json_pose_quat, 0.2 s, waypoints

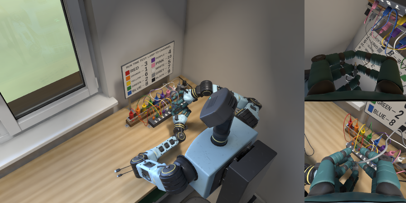R 480 -178 224, 61 41 -67, 65 -75 13, 17, tips 19 -15 131, 19 18 131, -19 16 131, -19 -15 131. L 471 -218 172, 65 -73 20, 70 49 -52, 0, tips 19 6 108, 19 -7 108, -19 -10 110, -19 11 109. Base. Camera -267 610 1294, 55 -45 -70, -64 -77 -2
{"right": {"position": [0.480, -0.178, 0.224], "rotation": [0.083, -0.848, -0.343, -0.396], "gripper": 0.017, "thumb": [0.019, -0.015, 0.131], "index": [0.019, 0.018, 0.131], "middle": [-0.019, 0.016, 0.131], "ring": [-0.019, -0.015, 0.131]}, "left": {"position": [0.471, -0.218, 0.172], "rotation": [0.592, 0.090, 0.627, -0.499], "gripper": 0.000, "thumb": [0.019, 0.006, 0.108], "index": [0.019, -0.007, 0.108], "middle": [-0.019, -0.010, 0.110], "ring": [-0.019, 0.011, 0.109]}, "base": [0.000, 0.000, 0.000]}

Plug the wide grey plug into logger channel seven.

{"right": {"rotation": [0.082, -0.849, -0.343, -0.394], "gripper": 0.004, "thumb": [0.019, -0.007, 0.131], "index": [0.019, 0.011, 0.131], "middle": [-0.019, 0.008, 0.131], "ring": [-0.019, -0.006, 0.131]}, "left": {"rotation": [0.595, 0.092, 0.627, -0.494], "index": [0.019, -0.006, 0.108], "middle": [-0.019, -0.006, 0.108], "ring": [-0.019, 0.008, 0.108]}}
